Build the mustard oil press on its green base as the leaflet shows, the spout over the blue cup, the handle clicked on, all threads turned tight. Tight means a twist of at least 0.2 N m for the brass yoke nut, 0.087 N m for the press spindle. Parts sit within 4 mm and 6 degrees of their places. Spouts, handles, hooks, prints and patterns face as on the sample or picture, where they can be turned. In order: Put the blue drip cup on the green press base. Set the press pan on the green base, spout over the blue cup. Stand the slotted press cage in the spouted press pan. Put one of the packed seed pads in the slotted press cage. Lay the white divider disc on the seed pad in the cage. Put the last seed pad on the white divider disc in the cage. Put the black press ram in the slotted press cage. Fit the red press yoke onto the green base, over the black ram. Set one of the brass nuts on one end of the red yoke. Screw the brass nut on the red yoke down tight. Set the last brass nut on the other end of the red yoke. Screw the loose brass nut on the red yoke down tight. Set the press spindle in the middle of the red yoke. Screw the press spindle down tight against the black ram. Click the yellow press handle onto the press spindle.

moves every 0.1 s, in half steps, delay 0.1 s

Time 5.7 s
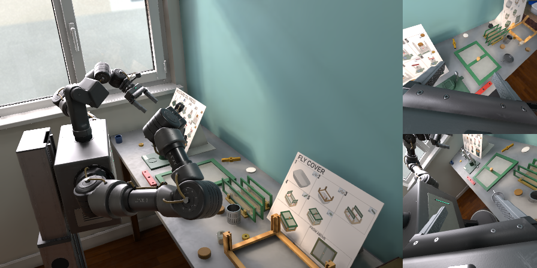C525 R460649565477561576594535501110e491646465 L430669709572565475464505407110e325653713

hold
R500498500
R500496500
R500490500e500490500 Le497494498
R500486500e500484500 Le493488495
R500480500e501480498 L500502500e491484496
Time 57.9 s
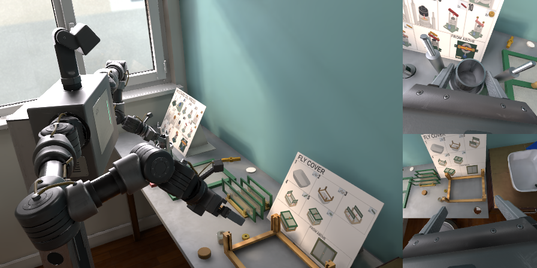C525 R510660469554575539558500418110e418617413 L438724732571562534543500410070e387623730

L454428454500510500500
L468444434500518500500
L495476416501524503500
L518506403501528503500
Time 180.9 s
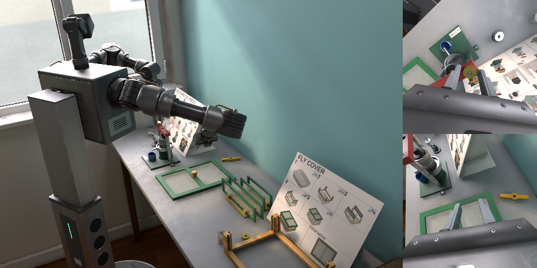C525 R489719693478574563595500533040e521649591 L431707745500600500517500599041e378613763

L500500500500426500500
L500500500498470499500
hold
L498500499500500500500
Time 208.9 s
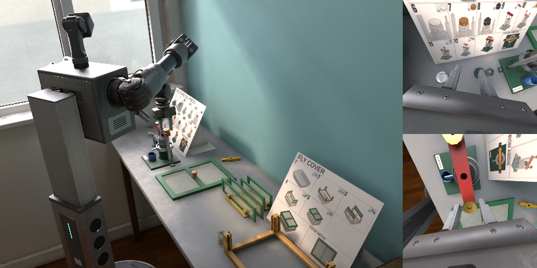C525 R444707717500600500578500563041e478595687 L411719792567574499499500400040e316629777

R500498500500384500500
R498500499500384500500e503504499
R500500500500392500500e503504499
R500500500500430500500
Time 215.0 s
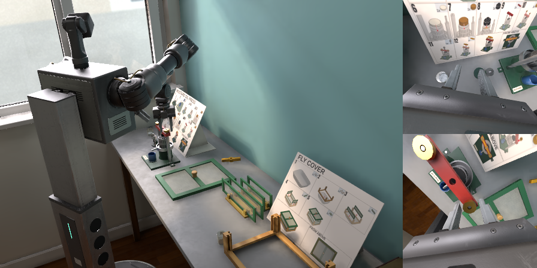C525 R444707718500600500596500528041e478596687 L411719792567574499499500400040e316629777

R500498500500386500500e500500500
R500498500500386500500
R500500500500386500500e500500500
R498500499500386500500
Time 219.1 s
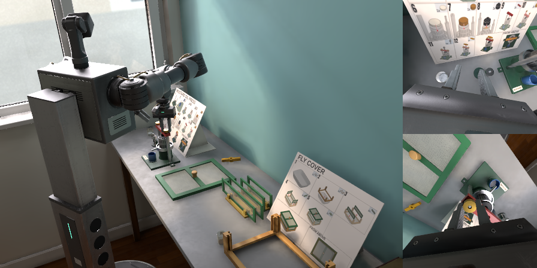C525 R444707717500600500402500518027e488615684 L411719792567574499499500400040e316629777

R502500501500484500514
R500500500500464500500e496486502
R500500500500432500500
R500500500500404500500
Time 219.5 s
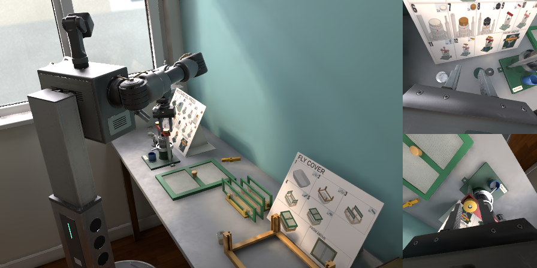C525 R444707718500600500400500502041e487613684 L411719792567574499499500400040e316629777

R500498500500388500500e493476503
R499500497500386500500
R499500497500386500500
R500500500500386500500e487476505
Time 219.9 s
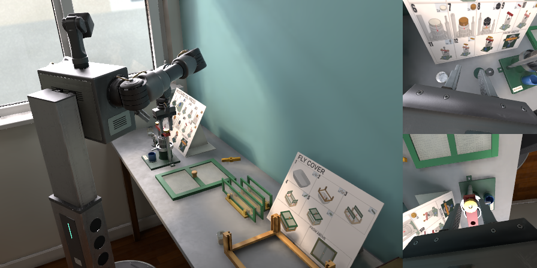C525 R444707717500600500426500433041e486609684 L411719792567574499499500400040e316629777

R500500500501386498500
R500498500501386498500
R498500499500386500500
R500498500500386500500e485472504
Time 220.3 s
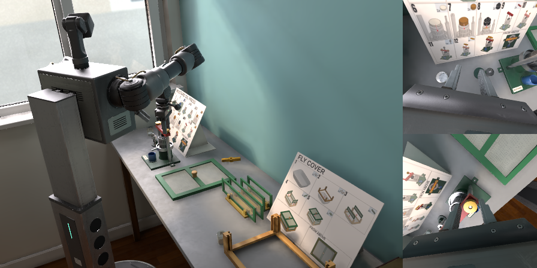C525 R444707718500600501496501400041e484604685 L411719792567574499499500400040e316629777

R501500498500386500500
R500498500500386500500
R500500500498386499500
R500500500501386498500e482474505
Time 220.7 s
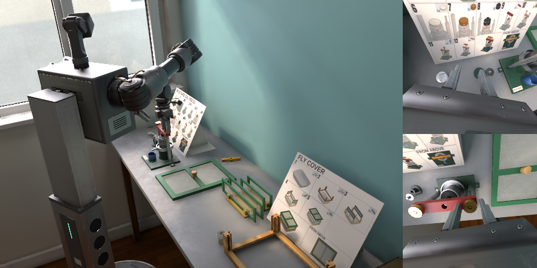C525 R444707717500600500568500427041e481599686 L411719792567574499499500400040e316629777

R500500500500386500500
R500500500500386500500
R500500500500386500500e497496501
R501500498500386500500
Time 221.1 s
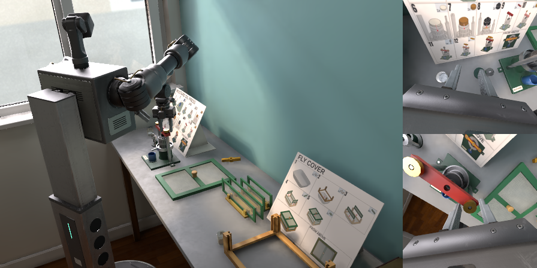C525 R444707718500600500600500497041e478596687 L411719792567574499499500400040e316629777

R501500498500386500500e503504499
R500498500500386500500
R498498499500386500500e503504499
R500500500500386500500e503506499
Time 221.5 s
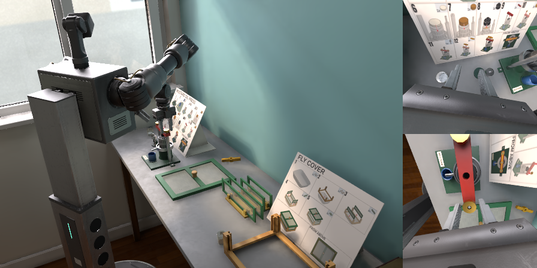C525 R444707718500600500572500569041e478595687 L411719792567574499499500400040e316629777

R500500500500386500500
R500500500500394500500e500500500
R500500500500428500500
R501500498
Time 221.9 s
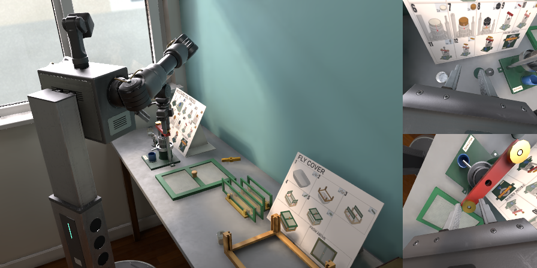C525 R444707718500600500506500600041e478596687 L411719792567574499499500400040e316629777

hold
hold
hold
R500500500500514500481
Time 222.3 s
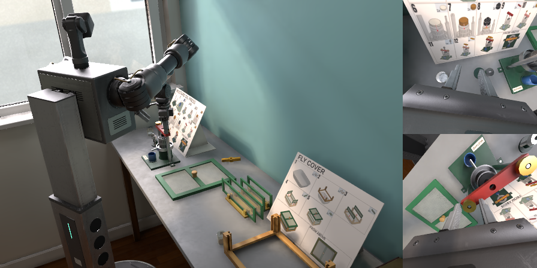C525 R444707718500600500500500600041e478596687 L411719792567574499499500400040e316629777

R500500500500534500500
R498500499500566500500
R500500500500594500500
R499500502500610500500
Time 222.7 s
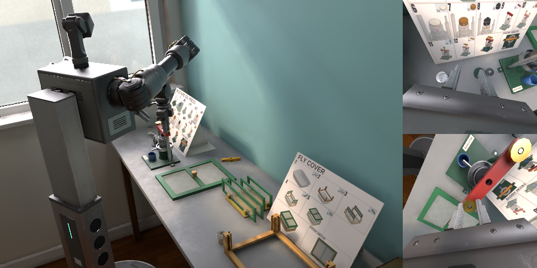C525 R444707717500600500539500592028e480598686 L411719792567574499499500400040e316629777

R499500502500616500500
R501500503500616500492
R501500503500614500500
R501500503500614500500
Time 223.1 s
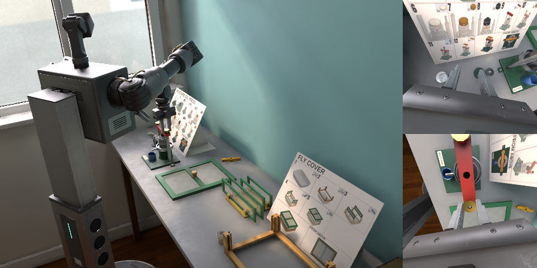C525 R444707717500600500593500536027e484604685 L411719792567574499499500400040e316629777

R501500503500614500500
R501500503502614501500e507518497
R501500503503616499500
R501500503501614498500
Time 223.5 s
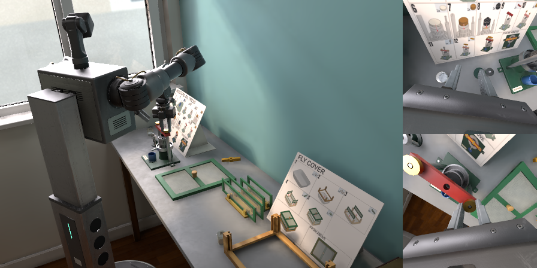C525 R444707717500600500591500459027e486608685 L411719792567574499499500400040e316629777

R501500503500614500500
R502500504501614498500
R503500502501614498500e507514497
R503500502501614498500e500496500
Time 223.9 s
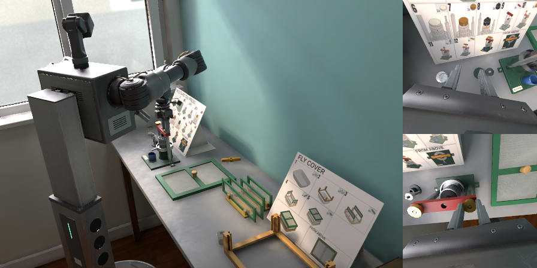C525 R444707717500600500535500406027e487613684 L411719792567574499499500400040e316629777

R503500502501616498500
R503500502501616498500e503502499
R502500501500616500500e496492502
R502500501500612500500
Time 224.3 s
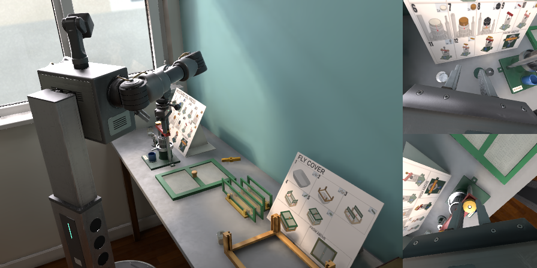C525 R444707717500600500458500409027e487612684 L411719792567574499499500400040e316629777

R502500501501614498500e503504499
R502500501500614500500e500496500
R502500501500614500500
R502500501501614498500
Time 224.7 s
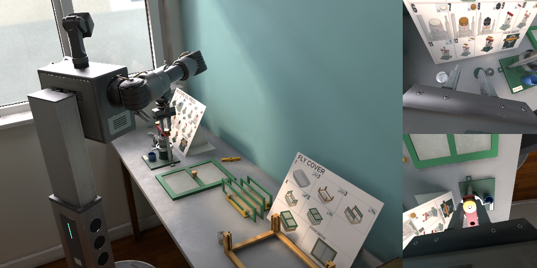C525 R444707717500600500406500466027e487613684 L411719792567574499499500400040e316629777

R502500501501606498500e507518497
R502500501500572500500
hold
hold
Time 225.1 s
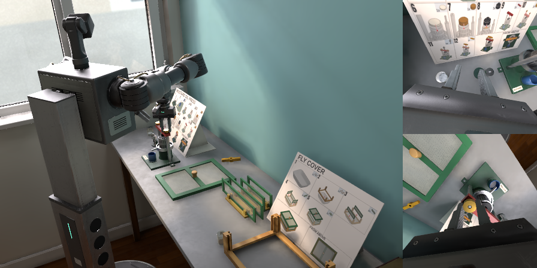C525 R444707717500600500401500517027e488615683 L411719792567574499499500400040e316629777

hold
hold
R500500500501486498514
R500500500501466498500
R500500500500432500500e496484502
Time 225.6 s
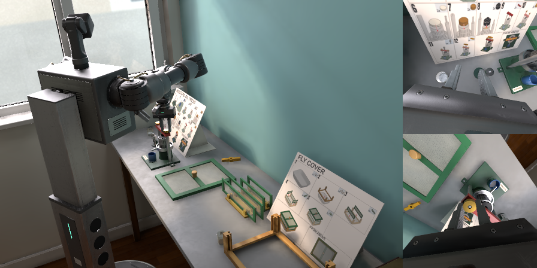C525 R444707718500600500401500511034e488615684 L411719792567574499499500400040e316629777

R500500500500406500500
R501500498500390500500
R501500498500386500500e493472503
R500500500500388500500
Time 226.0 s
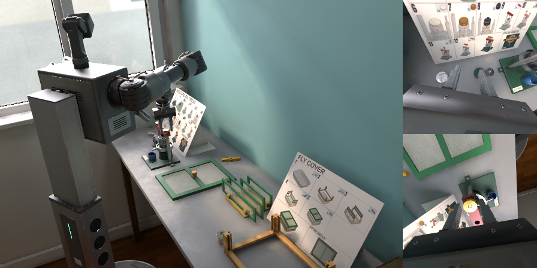C525 R444707717500600500414500449041e487611684 L411719792567574499499500400040e316629777

R500498500500388500500
R498500499500386500500
R500498500501386498500
R501500498501386498500e484474506
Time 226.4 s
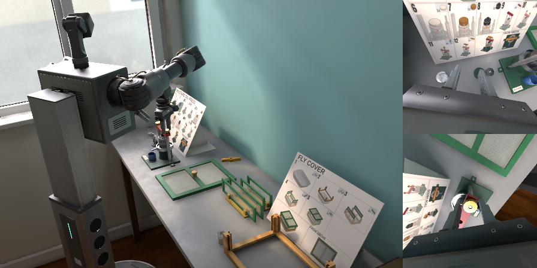C525 R444707718500600500475500403041e485607685 L411719792567574499499500400040e316629777

R501500498498386499500
R500500500498386499500
R499500502500386500500
R500500500500386500500e489474502
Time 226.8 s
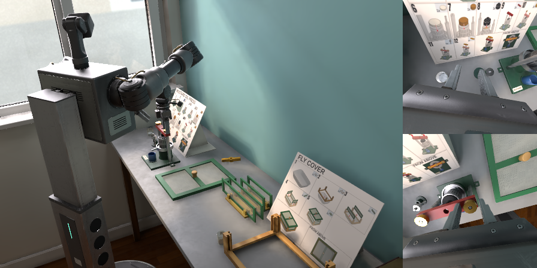C525 R444707718501600500551500414041e482602686 L411719792567574499499500400040e316629777

R501498498500386500500
R501498498500386500500
R498500499500388500500e482476505
R498500499500388500500
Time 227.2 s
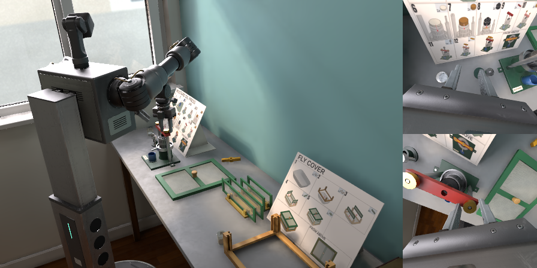C525 R444707718500600500597500476041e479597687 L411719792567574499499500400040e316629777

R500500500500388500500e494492501
R500500500500386500500
R502500501500386500500e507504497
R500498500500386500500
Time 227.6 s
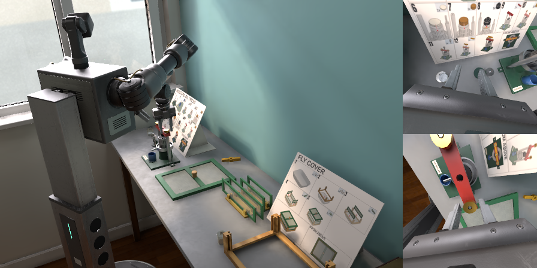C525 R444707718500600500586500552041e478595687 L411719792567574499499500400040e316629777

R501500498500388500500e503504499
R498500499500386500500e503504499
R500500500500392500500
R500500500500430500500
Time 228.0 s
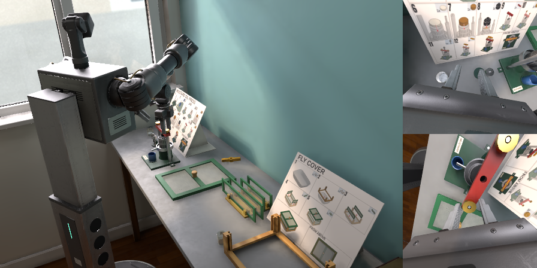C525 R444707718500600500524500597041e478596687 L411719792567574499499500400040e316629777

hold
hold
R500498500500500500500
hold
hold
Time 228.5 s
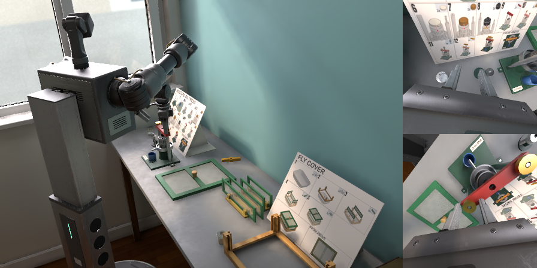C525 R444707718500600500503500600041e477595687 L411719792567574499499500400040e316629777

R501500498500516500481
R501500498500534500500
R500500500500564500500
R500500500500592500500
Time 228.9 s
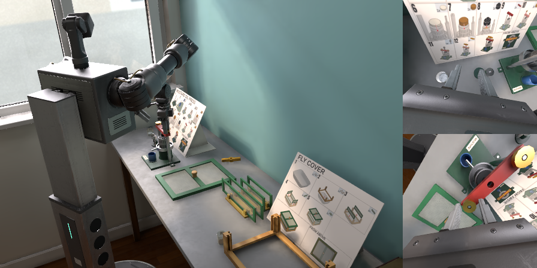C525 R444707717500600500525500597028e479596687 L411719792567574499499500400040e316629777

R501500503501608498500
R501500503500610500500
R501500503500610500492e511522498
R501502503503610499500
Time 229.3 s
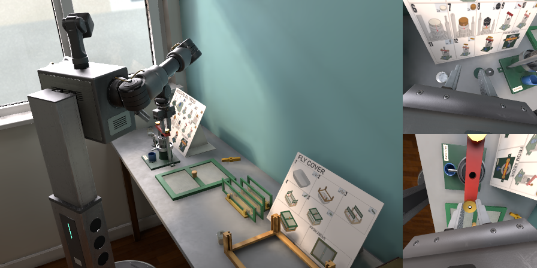C525 R444707717500600500584500554027e482601686 L411719792567574499499500400040e316629777

R501500503503612499500
R501500503501610498500
R501500503500610500500e509518497
R501500503501612498500
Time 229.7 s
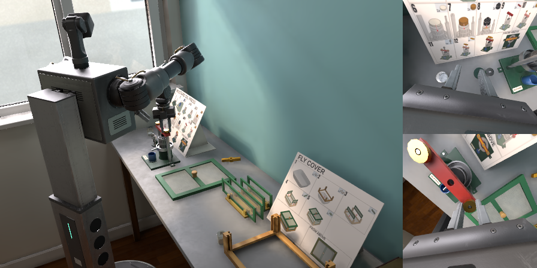C525 R444707717500600500598500480027e485606685 L411719792567574499499500400040e316629777

R501500503501610498500
R502500501501612498500
R502500501500612500500
R502500501500610500500e507518497
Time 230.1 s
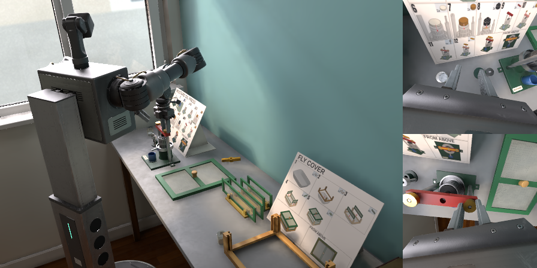C525 R444707717500600500557500418027e487611684 L411719792567574499499500400040e316629777

R502500501501610498500
R502500501500610500500e504512498
R502500501500610500500e500498500
R502500501500608500500
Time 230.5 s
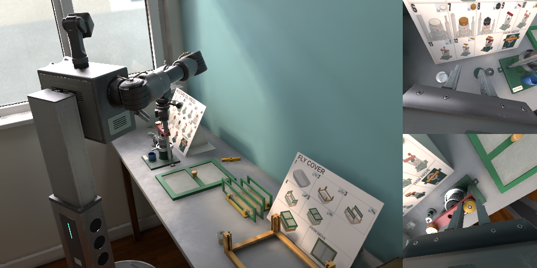C525 R444707717500600500484500401027e487613684 L411719792567574499499500400040e316629777

R502500501500594500500
R502500501501574498500e503506499
R502500501501556498500e496494502
R502500501500542500500e493482503
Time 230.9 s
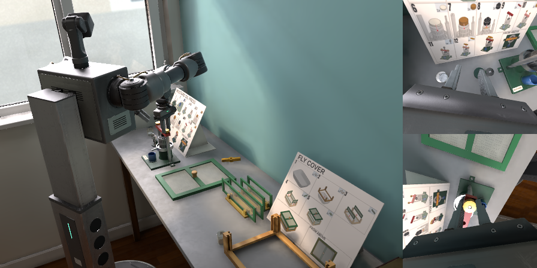C525 R444707717500600500436500424027e487613684 L411719792567574499499500400040e316629777

R502500501500524500500
hold
hold
hold
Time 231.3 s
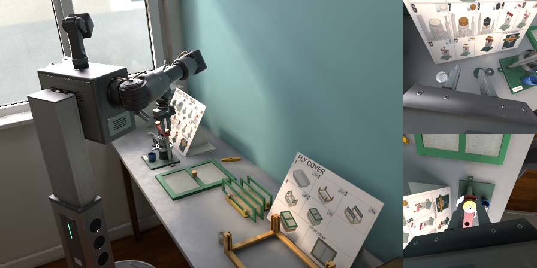C525 R444707717500600500429500430027e487612684 L411719792567574499499500400040e316629777

hold
R502500501501504498513
hold
hold
hold
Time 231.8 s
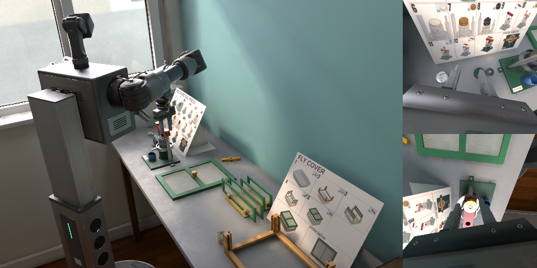C525 R444707718501600500428501431040e487612684 L411719792567574499499500400040e316629777

R498490499 L501500498501496503512
R498470499 L503502495500488507500
R507456497498496499500 L505504489499480512500
R519454494496488495500 L507508486499472516500
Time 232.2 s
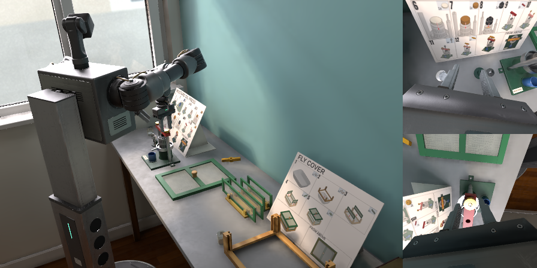C525 R444703718501600500428501430040e487608684 L411720792564577504506500400052e317628777

R532462488493478493500e497450493 L509508484496466519500
R542472488491470489500e487444498 L509508484496464519500
R548482487490466486500e484446499 L509508484495466521500
R551486486490466486500e487460498 L506510485494466520500
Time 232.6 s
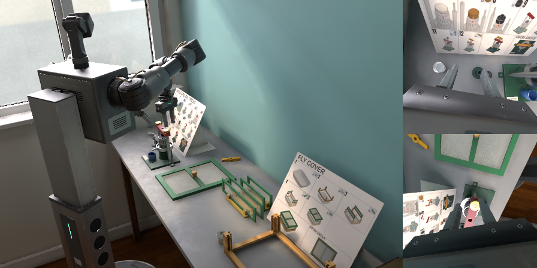C525 R452697715509600495443501418040e485598683 L413721788550585515530500404052e326626777

R551484486490466486500 L505508482492466519500
R552484485491466484500 L505508482491466520500
R551484486493464483500 L506508480491466520500
R552484488495464482500 L508508481489464519500
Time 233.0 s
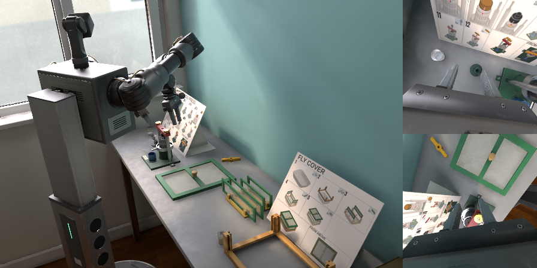C525 R462693712520598493464501407040e484592682 L414723785534592520551499414052e338625777

R551484489495464482500 L506510480489464516500
R552484488495466482500 L506508480487464515500
R551484489495466482500 L505508479486466517500
R550484491497466483500 L506508477484466516500
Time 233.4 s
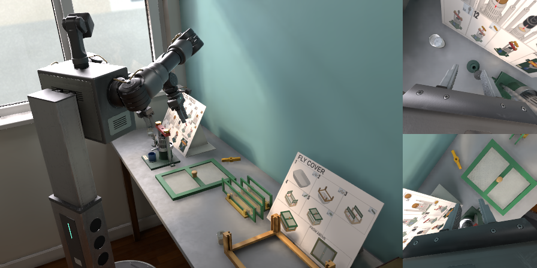C525 R473690710533594497488501401040e484588680 L415725781519597518571499429052e350626775

R550484491500464483500 L507506476485466514500
R551484489503464482500 L507506476484466513500
R550482491503466482500e511478481 L507506476483468510500
R549482493503466482500e511478481 L508506479484470509500
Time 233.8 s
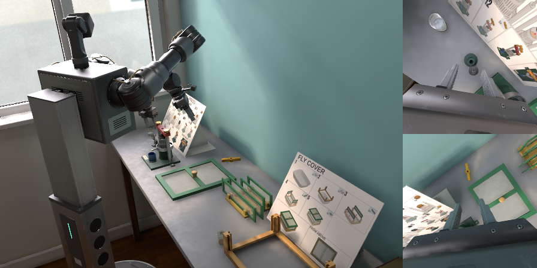C525 R483687708544590507513501401040e487584676 L417726776507599510585499448052e358628772

R548484494503466482500 L505506482485474507500
R549484493504466483500 L506504487488480506500
R549484493506464485500 L505504489492484504500
R549482493509464484500 L504502491495488504500
